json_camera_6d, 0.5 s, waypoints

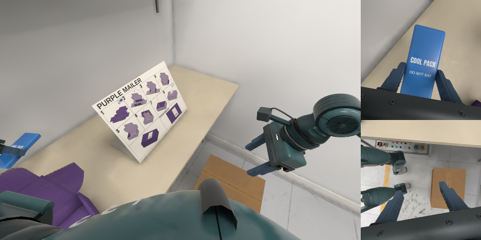R 202 110 404, -37 57 73, 25 -70 67, 71. L -585 110 493, 2 41 91, 100 7 -5, 60. Base. Head 11 46. Camera 582, 0 -69 -72
{"right": {"position": [0.202, 0.110, 0.404], "rotation": [-0.896, -0.428, -0.115, 0.248, -0.699, 0.671], "gripper": 0.071}, "left": {"position": [-0.585, 0.110, 0.493], "rotation": [0.086, -0.911, 0.404, 0.996, 0.069, -0.055], "gripper": 0.060}, "base": [0.000, 0.000, 0.000], "head": [0.187, 0.803]}

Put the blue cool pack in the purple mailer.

{"right": {"position": [0.202, 0.111, 0.404], "rotation": [-0.896, -0.429, -0.115, 0.248, -0.700, 0.670], "gripper": 0.071}, "left": {"position": [-0.585, 0.110, 0.493], "rotation": [0.086, -0.911, 0.403, 0.996, 0.069, -0.055], "gripper": 0.054}, "base": [-0.059, -0.007, 0.310], "head": [0.186, 0.800]}
